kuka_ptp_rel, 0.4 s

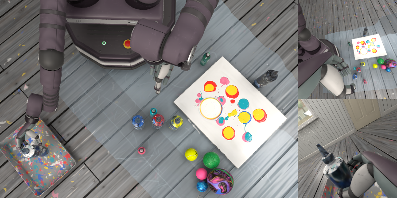R joints 3 99 -41 65 15 -48 92, 759 -393 156, 83 35 -43, 37 -93 -3, 53, tips 15 6 140, 21 74 141, 4 74 141, -13 71 136, -27 69 121. L joints 34 20 58 84 137 -98 4, 545 212 715, 55 -7 -83, 77 -34 54, 30, tips 15 -19 140, 21 -64 141, 4 -64 141, -12 -65 136, -28 -67 121. Torso joints 56. Camera 749 181 1505, -20 -1 -98, -4 100 0

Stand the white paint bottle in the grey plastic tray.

R: PTP_REL {A1 3.40, A2 4.09, A3 0.76, A4 -7.85, A5 2.08, A6 1.63, A7 -4.05}
R: GRIP(37.5)
L: GRIP(30.3)
